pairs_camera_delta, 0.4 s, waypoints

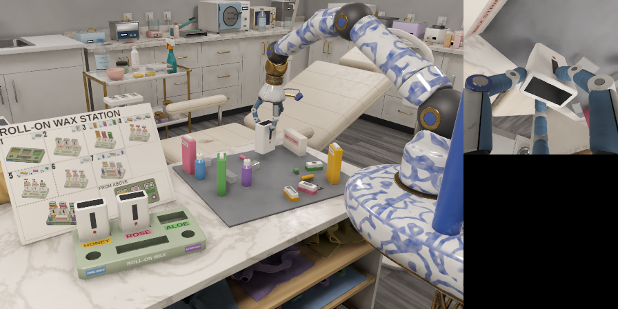R 129 -108 1476, -8 89 45, -71 27 -66, 44, tips 0 -29 146, 27 15 146, -27 15 146. Base. Camera 622, 1 -92 -39

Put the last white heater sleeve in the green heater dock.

position x=-3 y=-54 z=-42 rotation rx=+0.1 ry=+0.5 rz=+0.2 grip=-15 thumb thumb_x=+0 thumb_y=+14 thumb_z=-5 index index_x=-20 index_y=-9 index_z=-8 middle middle_x=+19 middle_y=-10 middle_z=-8 | base forward=+0 left=+0 turn_left=+0.0
